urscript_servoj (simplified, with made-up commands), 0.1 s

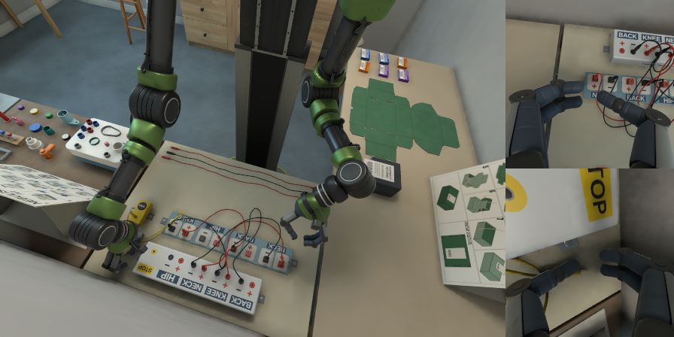R joints 3 25 53 1 -95 3, 629 -251 11, 40 -4 -92, 91 -11 40, 25, tips 0 -22 130, 12 21 131, -12 21 131. L joints 21 -18 120 50 -87 60, 454 241 152, 57 -1 -82, -1 -100 1, 18, tips 0 18 130, 12 -17 131, -12 -17 131. Torso joints 730. Base. Camera 664 124 810, -52 -10 -85, -28 96 6
right: servoj([0.0543, 0.4436, 0.9270, 0.0218, -1.6530, 0.0596])
right: rq_move(204)
right: set_thumb([0.000, -0.022, 0.130])
right: set_index([0.012, 0.021, 0.131])
right: set_middle([-0.012, 0.021, 0.131])
left: servoj([0.3646, -0.3166, 2.0873, 0.8682, -1.5251, 1.0419])
left: rq_move(219)
left: set_thumb([0.000, 0.018, 0.130])
left: set_index([0.012, -0.017, 0.131])
left: set_middle([-0.012, -0.017, 0.131])
set_torso([0.730])
set_base([0.000, 0.000, 0.0000])

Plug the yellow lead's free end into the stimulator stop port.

right: servoj([0.1084, 0.4290, 0.9506, 0.0056, -1.6628, 0.0071])
right: rq_move(213)
right: set_thumb([0.000, -0.018, 0.130])
right: set_index([0.012, 0.017, 0.131])
right: set_middle([-0.012, 0.017, 0.131])
left: rq_move(220)
left: set_thumb([0.000, 0.018, 0.129])
set_base([0.000, 0.000, 0.0001])
